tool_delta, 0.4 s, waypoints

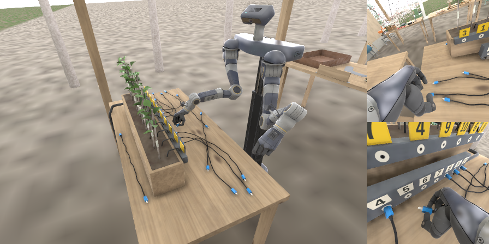R -74 806 1181, -11 89 -43, -82 17 55, 3, tips 18 33 106, 19 58 107, 6 44 63, -10 41 57, -21 41 52. L 319 634 699, -20 95 22, 73 0 68, 16, tips 17 -25 107, 17 -68 107, 7 -44 74, -10 -40 66, -21 -39 59. Base. Camera 854, -3 55 84, 100 5 0

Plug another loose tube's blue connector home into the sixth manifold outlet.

R492505487493504534497t500504497i501494497m500500499r500502499l500501500 L500500500500500500501t500500500i500500500m500500500r500500499l500500500 B500500500
